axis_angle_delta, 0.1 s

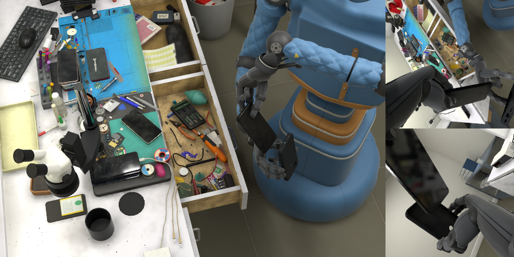R 554 28 179, -3 96 27, 100 3 0, 72, tips 17 3 123, 28 92 124, 6 92 125, -14 43 56. L 541 -110 319, 74 30 -60, 18 78 60, 3, tips 17 -36 123, 24 -55 125, 6 -56 124, -13 -42 56. Camera 1419 277 1709, -45 -30 -84, -52 85 -3

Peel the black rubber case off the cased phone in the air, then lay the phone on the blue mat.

right position: 0.6 -0.4 0.1; rotation: -0.85 0.36 -0.39 1.2; gripper: 5.7; thumb: 0.3 3.8 -0.6; index: -0.2 -2.2 -0.1; middle: -0.1 -1.8 -0.2; ring: 0.0 0.0 0.0
left position: 0.0 0.2 0.3; rotation: -1.00 -0.08 0.02 1.2; gripper: 0.0; thumb: 0.5 -3.2 -1.6; index: -0.2 1.9 -0.9; middle: 0.0 1.4 -0.8; ring: 0.0 0.0 0.0
